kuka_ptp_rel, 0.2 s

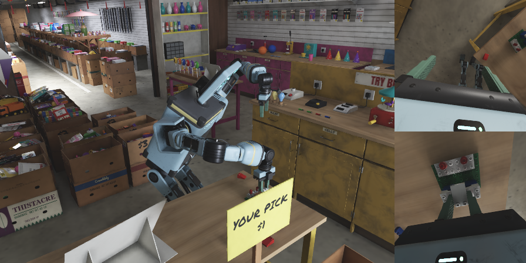R joints 128 32 -111 93 -85 72 -90, 544 -168 83, 0 0 -100, 52 86 0, 31. L joints 7 140 42 109 134 -82 45, 433 248 362, 1 0 -100, 0 -100 0, 110. Torso joints 363. Base. Camera 842 -1535 984, -41 83 -38, 90 43 -4

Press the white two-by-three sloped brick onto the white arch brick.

R: PTP_REL {A1 0.00, A2 0.05, A3 0.01, A4 0.06, A5 -0.02, A6 -0.05, A7 0.02}
R: GRIP(44.5)
